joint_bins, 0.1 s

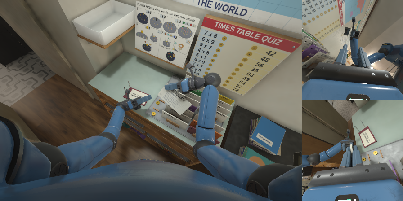R joints 3 16 108 61 -101 156, 533 -50 270, 16 85 -50, 77 -42 -48, 8. L joints 4 16 50 -59 103 -63, 500 59 192, 6 -83 56, -70 36 61, 33. Torso joints 710. Base. Camera 99 6 821, 52 4 -85, 8 -100 0

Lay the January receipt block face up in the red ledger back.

122 130 122 132 135 134 0 124 126 135 130 123 130 90 128 128 128 128
